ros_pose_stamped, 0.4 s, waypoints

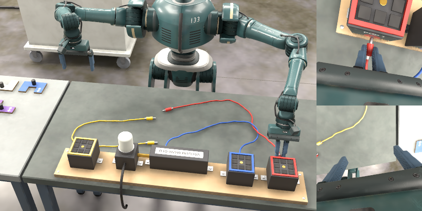R 389 -401 255, 0 0 -100, 0 -100 0, 110. L 607 431 57, 45 -1 -89, -1 -100 1, 14. Base. Camera 1657 130 1185, -75 -12 -65, -14 99 -2
right_pose: {position: {x: 0.3887, y: -0.4014, z: 0.2547}, orientation: {x: -1.000, y: 0.000, z: 0.000, w: 0.000}}
right_gripper: {position: 0.1100}
left_pose: {position: {x: 0.6066, y: 0.4311, z: 0.0568}, orientation: {x: 0.973, y: -0.002, z: 0.231, w: 0.007}}
left_gripper: {position: 0.0143}
base: {forward: 0.0000, left: 0.0000, turn_left: 0.000}

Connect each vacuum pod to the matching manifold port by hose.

right_pose: {position: {x: 0.3885, y: -0.4013, z: 0.2549}, orientation: {x: -1.000, y: 0.000, z: 0.000, w: 0.000}}
left_pose: {position: {x: 0.6144, y: 0.4305, z: 0.0569}, orientation: {x: 0.973, y: -0.002, z: 0.230, w: 0.007}}
left_gripper: {position: 0.0000}
base: {forward: -0.0002, left: 0.0000, turn_left: 0.000}
